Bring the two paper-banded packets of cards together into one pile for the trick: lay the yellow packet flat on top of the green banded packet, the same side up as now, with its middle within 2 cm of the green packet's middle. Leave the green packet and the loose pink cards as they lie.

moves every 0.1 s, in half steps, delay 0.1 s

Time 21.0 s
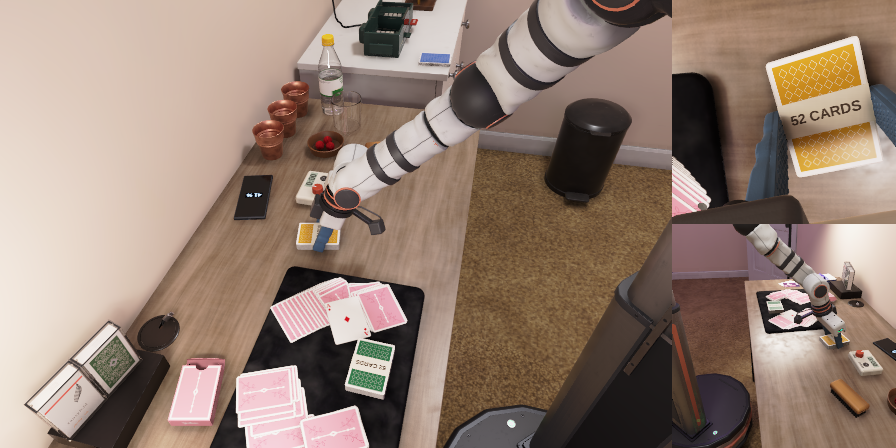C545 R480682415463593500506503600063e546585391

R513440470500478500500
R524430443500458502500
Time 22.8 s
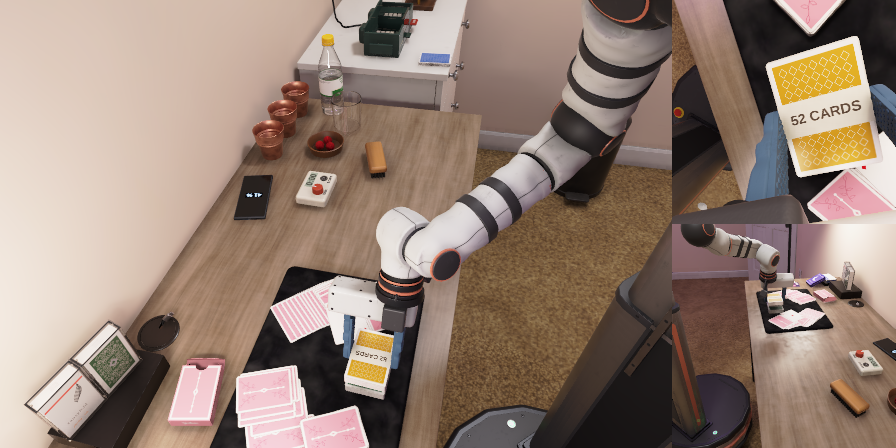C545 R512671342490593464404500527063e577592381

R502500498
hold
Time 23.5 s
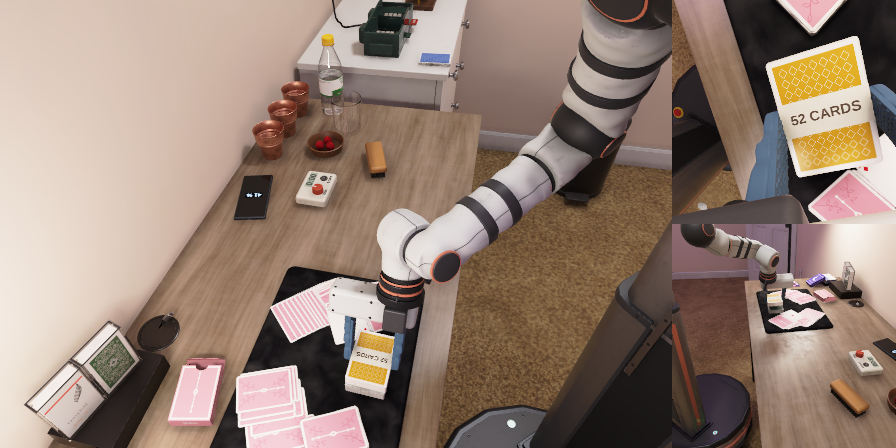C545 R513672342490593464404500527063e577592381

hold
R500498498
hold
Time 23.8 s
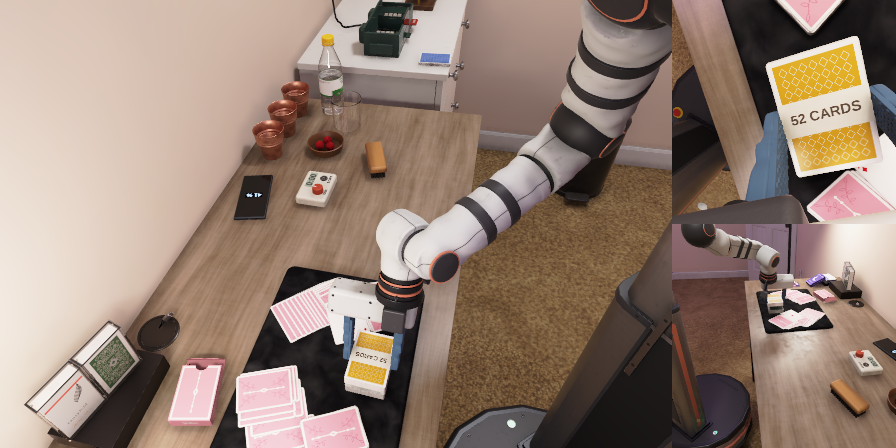C545 R512672342490593464404500527063e577592381

R500502498
R500508498
R500512498
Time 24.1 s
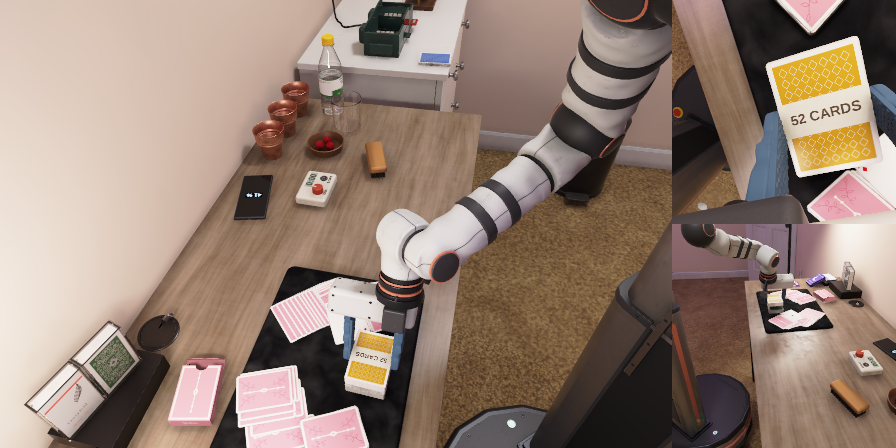C545 R512672342490593464404500527063e577592380

R500512498
R500510498
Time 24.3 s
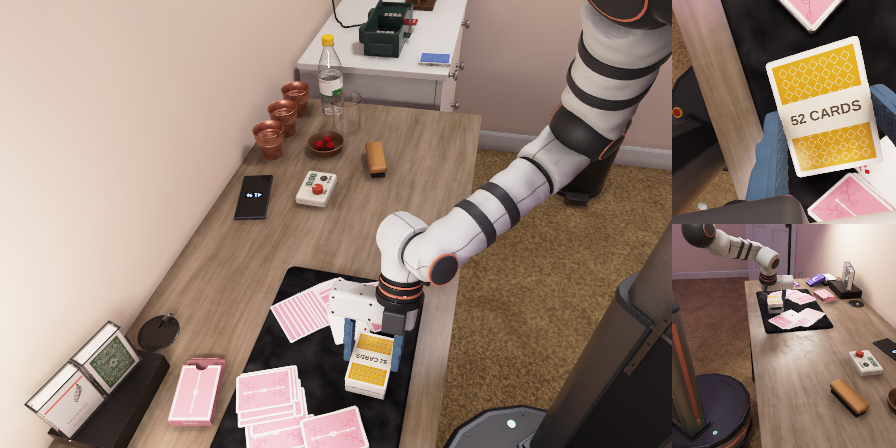C545 R513674342490593464404500527063e577592380

R500510498
R500508498
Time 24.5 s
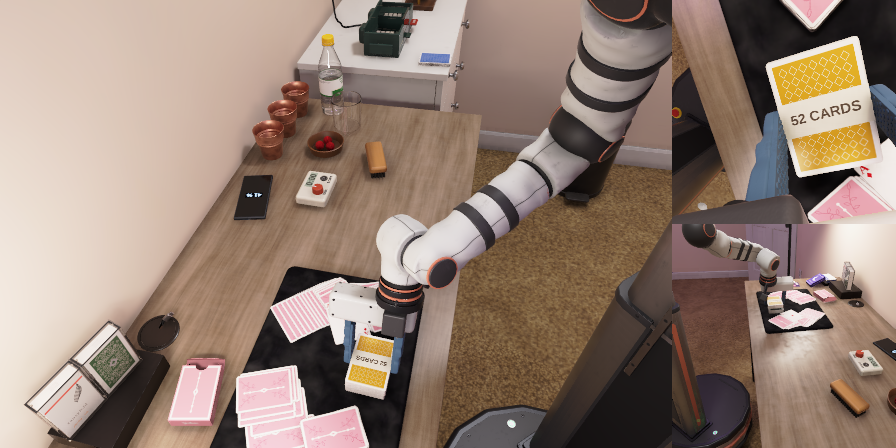C545 R513675342490593464404500527063e576593379

hold
hold
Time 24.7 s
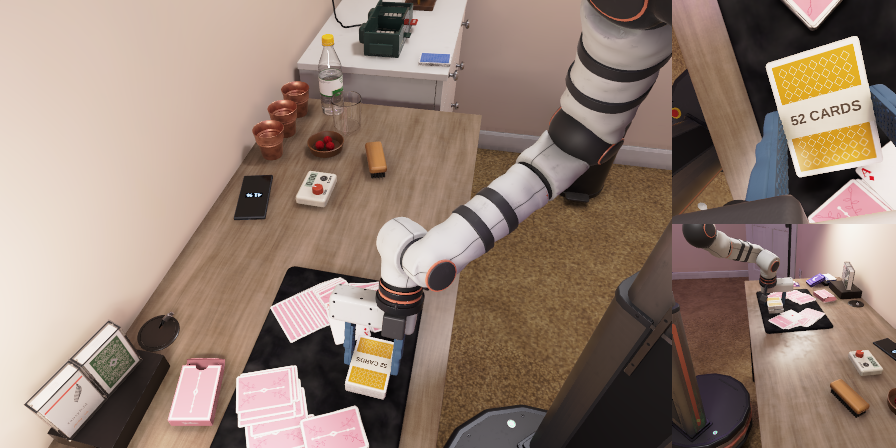C545 R513676342490593464404500527063e576593378

R500504498
R500506498
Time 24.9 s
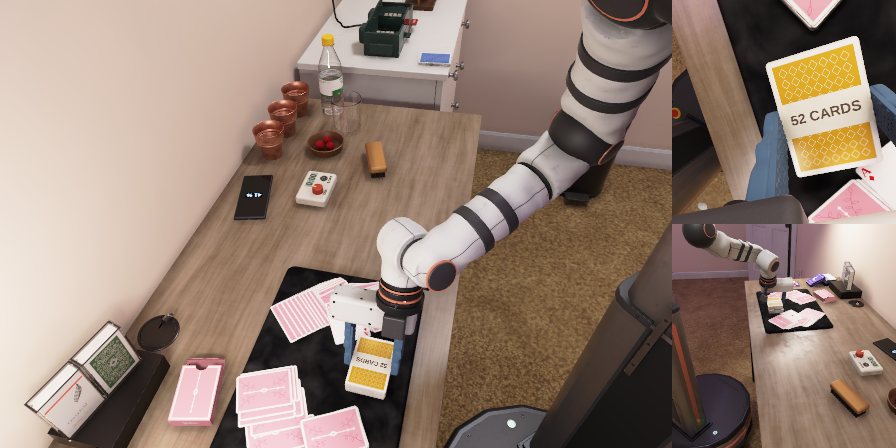C545 R513676342490593464404500527063e576593378

hold
hold
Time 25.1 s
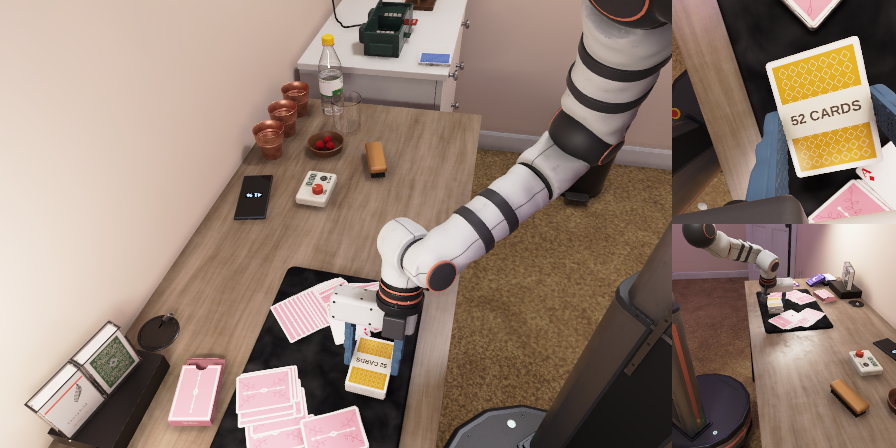C545 R513676342490593464404499527063e576593378

R500502498500500500519
R500500498
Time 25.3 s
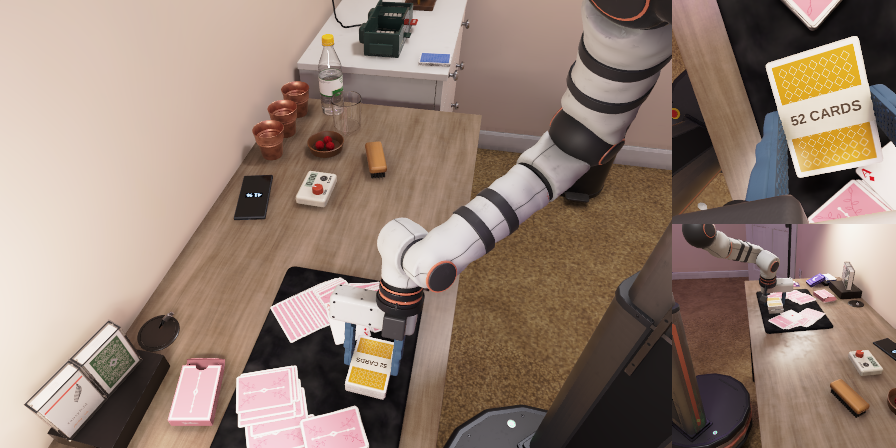C545 R513676342489593464404499527063e576593378

R507498497
R513492496
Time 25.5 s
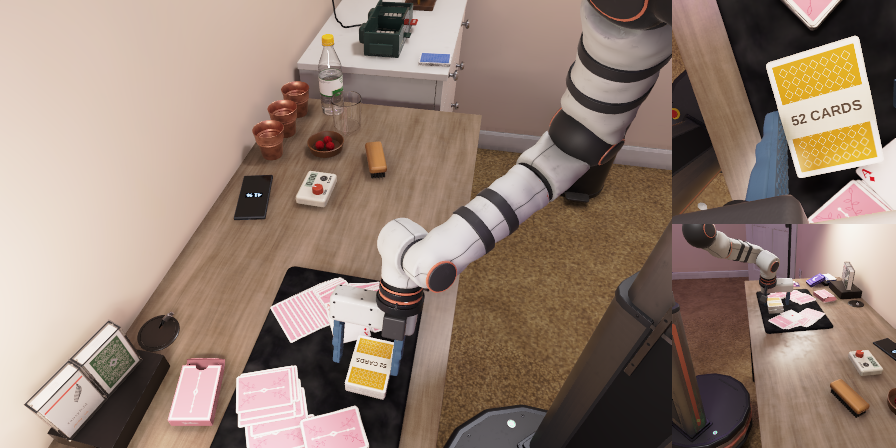C545 R513676342489593464404499527082e576593378

R512478500
R507464507500500500514
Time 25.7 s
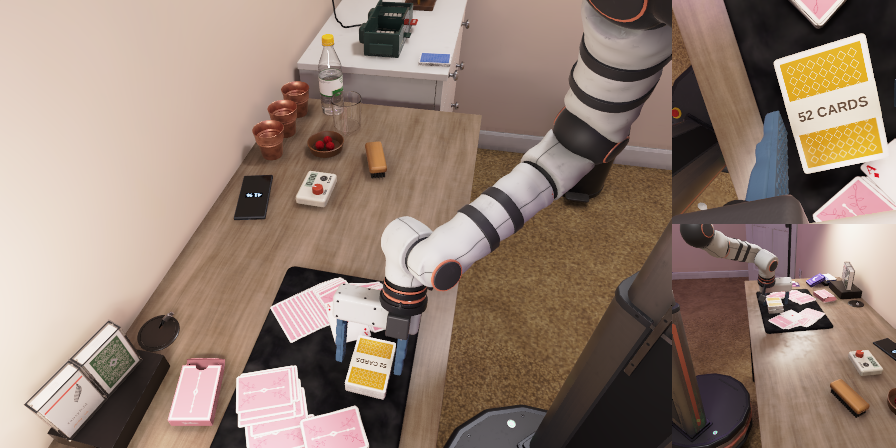C545 R514675342489593464404499527082e578593379

R510446512
R518432511500500500500
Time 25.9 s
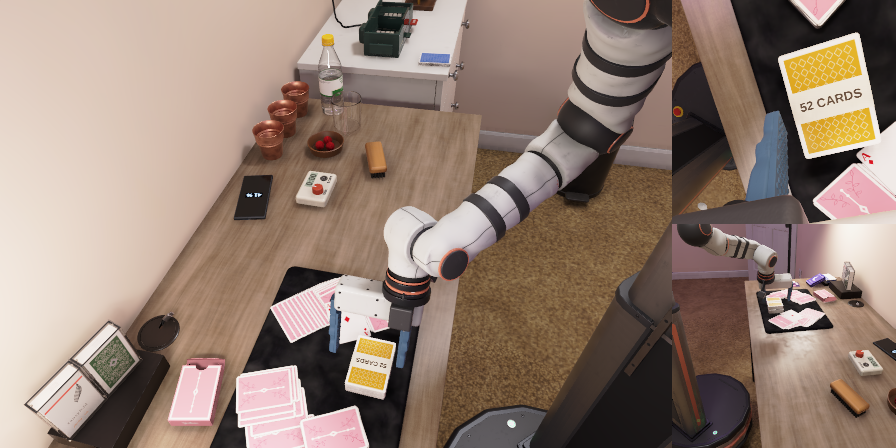C545 R515670343489593464404499527096e579591382

R532428503
R539434496
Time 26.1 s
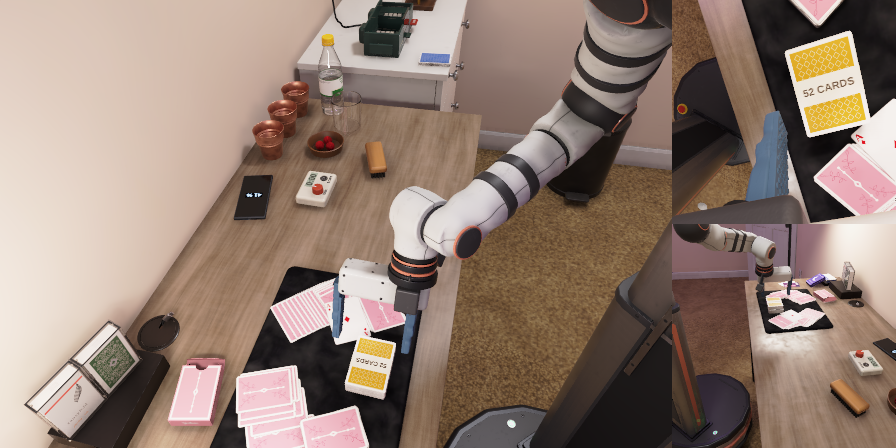C545 R517662345488593465404498527096e582587387

R534452491
R524472492
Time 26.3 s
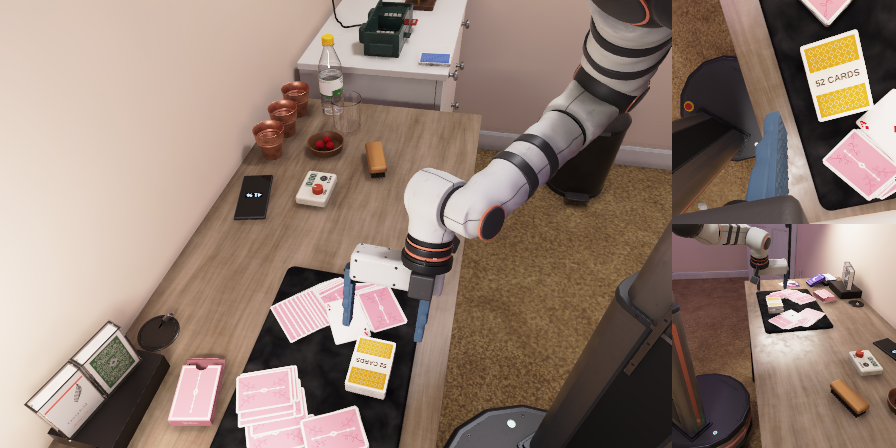C545 R522655344488593465404498527096e585583391

R509488493
hold
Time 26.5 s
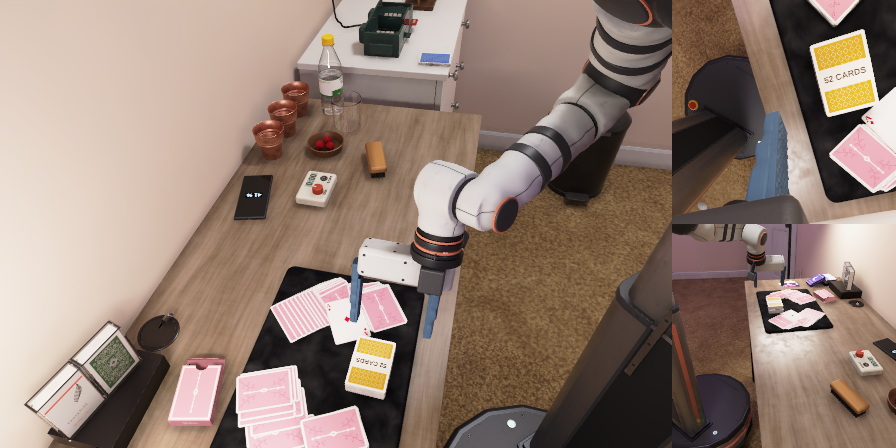C545 R524652344488593465404498527096e588581392

hold
R500500498
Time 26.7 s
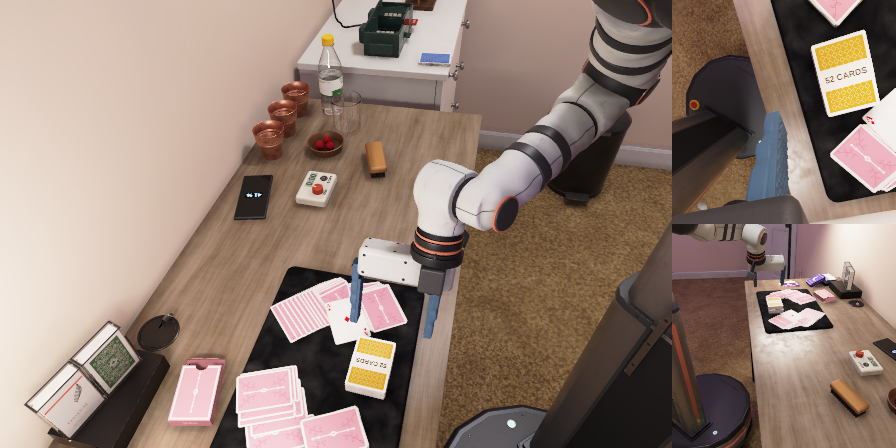C545 R524652344489593464404499527096e588581392

hold
hold
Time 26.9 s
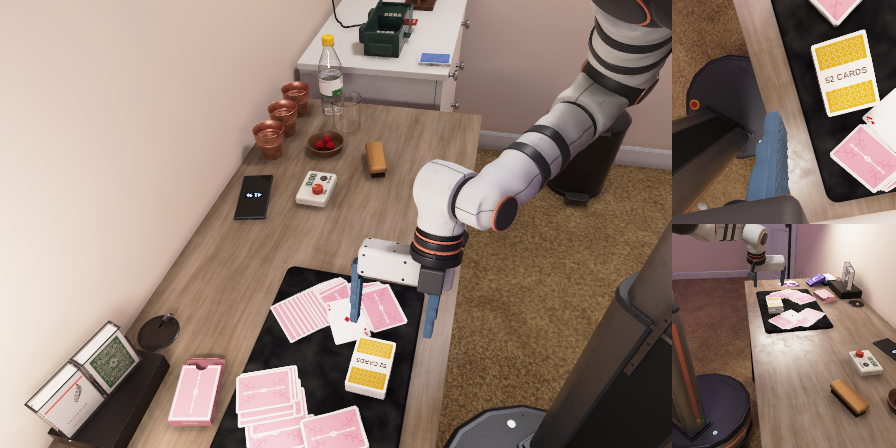C545 R524652344489593464404499527096e588581392

hold
hold
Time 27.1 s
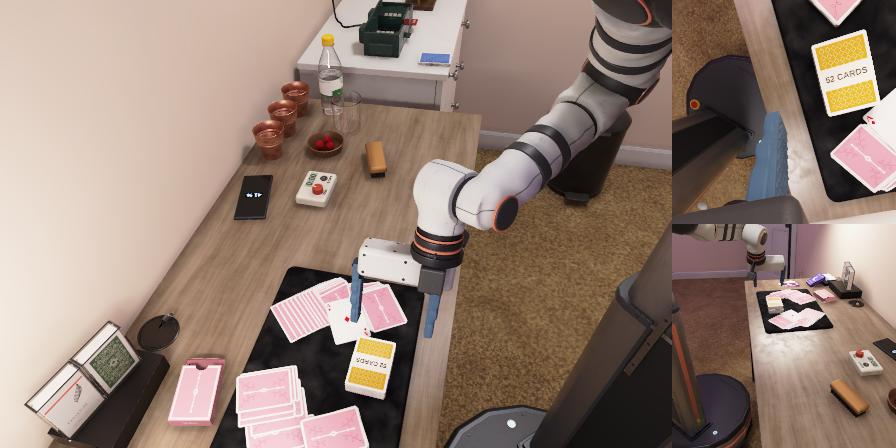C545 R524652344489593464404499527096e588581392

hold
hold
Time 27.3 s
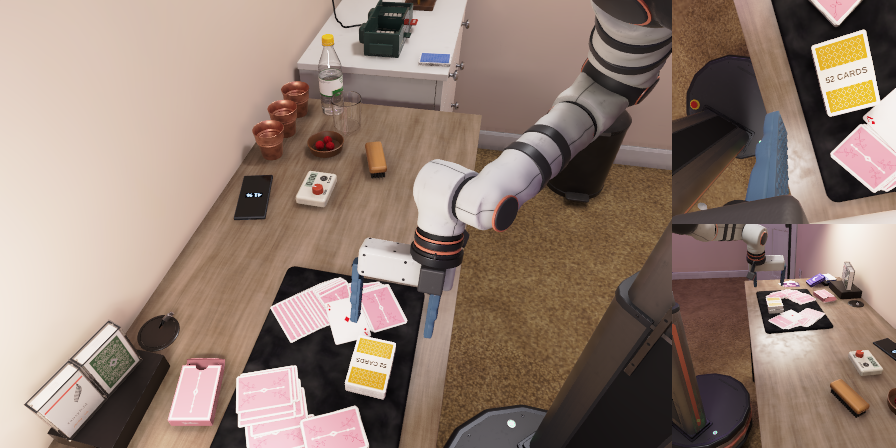C545 R524652344489593464404499527096e588581393

hold
hold
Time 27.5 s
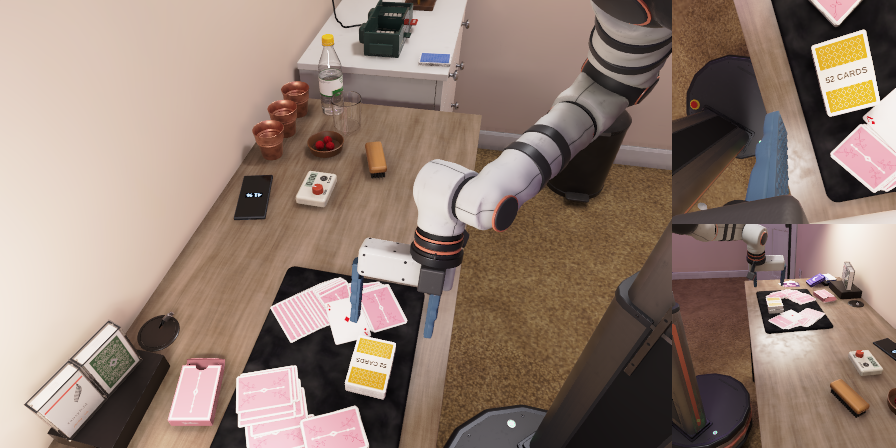C545 R524652344489593464404499527096e588581393

done
